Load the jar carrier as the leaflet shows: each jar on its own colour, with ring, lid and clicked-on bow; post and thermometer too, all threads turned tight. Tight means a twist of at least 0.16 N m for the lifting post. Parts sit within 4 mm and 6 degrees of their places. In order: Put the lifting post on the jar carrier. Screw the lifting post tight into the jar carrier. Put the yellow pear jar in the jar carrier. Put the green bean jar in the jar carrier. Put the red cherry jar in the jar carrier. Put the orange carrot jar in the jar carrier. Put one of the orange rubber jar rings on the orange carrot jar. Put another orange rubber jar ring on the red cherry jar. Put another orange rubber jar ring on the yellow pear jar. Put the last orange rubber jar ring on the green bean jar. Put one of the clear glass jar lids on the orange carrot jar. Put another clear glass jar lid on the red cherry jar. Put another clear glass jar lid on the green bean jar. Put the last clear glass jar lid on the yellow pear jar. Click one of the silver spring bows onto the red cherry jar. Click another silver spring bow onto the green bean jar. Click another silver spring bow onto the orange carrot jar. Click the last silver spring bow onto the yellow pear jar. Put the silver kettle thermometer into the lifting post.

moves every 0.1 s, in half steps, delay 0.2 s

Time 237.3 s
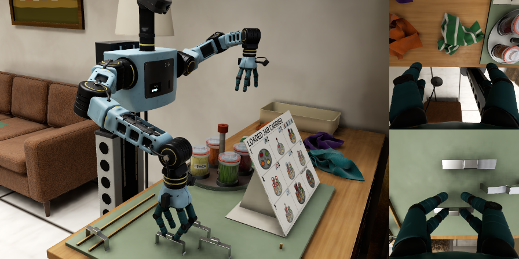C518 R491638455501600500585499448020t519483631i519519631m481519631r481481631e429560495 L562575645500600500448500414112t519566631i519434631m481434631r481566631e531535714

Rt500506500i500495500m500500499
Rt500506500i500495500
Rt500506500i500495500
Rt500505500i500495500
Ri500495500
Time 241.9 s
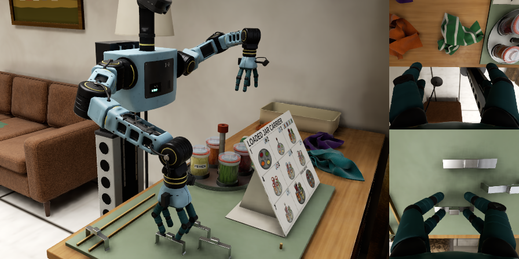C518 R491637455500600500585500448034t519475631i519525631m481525631r481475631e429560495 L562575645500600500448500414112t519566631i519434631m481434631r481566631e531535714

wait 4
R498486500
R498470500
R498454500
R498446502
R498456502
R500472500
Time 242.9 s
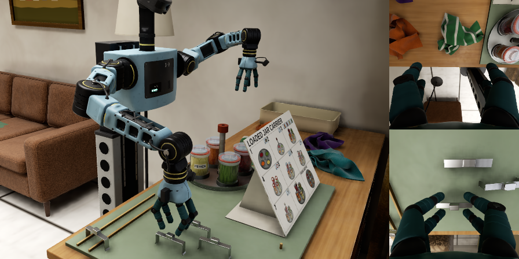C518 R491633455500600500585500448033t519475631i519525631m481525631r481475631e428559495 L562575645500600500448500414112t519566631i519434631m481434631r481566631e531535714

hold
hold
R498498502
hold
hold
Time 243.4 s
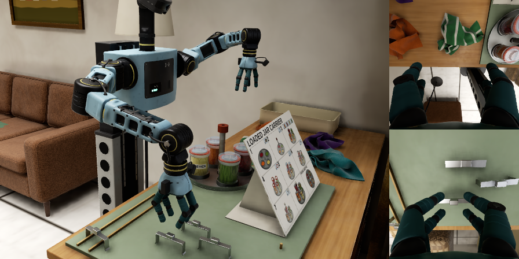C518 R491628455500600500585500448033t519475631i519525631m481525631r481475631e427558495 L562575645500600500448500414112t519566631i519434631m481434631r481566631e531535714

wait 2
R498512502
R498524502
R498538502e509506502
R498544502
R498540502
